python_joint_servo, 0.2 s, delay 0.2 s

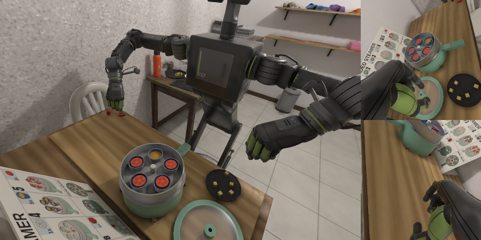R joints 66 88 -80 120 97 -43 -25, 381 -308 918, 1 1 -100, 65 76 1, 29, tips 16 16 107, 16 77 108, 6 43 74, -10 40 66, -21 39 59. L joints 92 81 -77 110 114 -71 -32, 407 311 1068, 1 0 -100, -50 86 -1, 9, tips 15 -29 124, 15 -64 125, 6 -43 75, -10 -40 66, -21 -39 59. Torso joints 425. Base. Camera 772 302 1378, -67 -45 -59, -60 80 8
right.servo_j([1.148, 1.535, -1.392, 2.089, 1.699, -0.747, -0.439])
right.gripper.move(0.029)
right.move_thumb(0.016, 0.016, 0.107)
right.move_index(0.016, 0.077, 0.108)
right.move_middle(0.006, 0.043, 0.074)
right.move_ring(-0.010, 0.040, 0.066)
right.move_little(-0.021, 0.039, 0.059)
left.servo_j([1.606, 1.421, -1.344, 1.916, 1.991, -1.245, -0.553])
left.gripper.move(0.009)
left.move_thumb(0.015, -0.029, 0.124)
left.move_index(0.015, -0.064, 0.125)
left.move_middle(0.006, -0.043, 0.075)
left.move_ring(-0.010, -0.040, 0.066)
left.move_little(-0.021, -0.039, 0.059)
torso.move(0.425)
base.move(0.000, 0.000, 0.000)

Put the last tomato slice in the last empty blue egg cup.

right.servo_j([1.066, 1.656, -1.455, 1.905, 2.125, -0.818, -1.176])
left.move_thumb(0.015, -0.030, 0.124)
left.move_index(0.015, -0.064, 0.126)
left.move_ring(-0.010, -0.040, 0.067)
left.move_little(-0.022, -0.039, 0.059)
